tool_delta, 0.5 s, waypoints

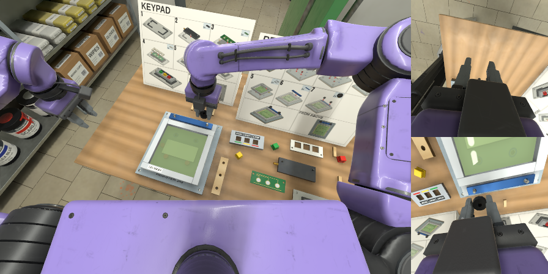R -5 460 313, 1 100 -1, -95 1 32, 29. L -375 435 277, 0 100 0, 30 0 95, 36. Base. Head 0 64. Camera 1447, 0 90 44, 100 0 0

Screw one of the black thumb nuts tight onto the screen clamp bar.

R511616498498499457472 L499499500500499500500 B500500500 E503496
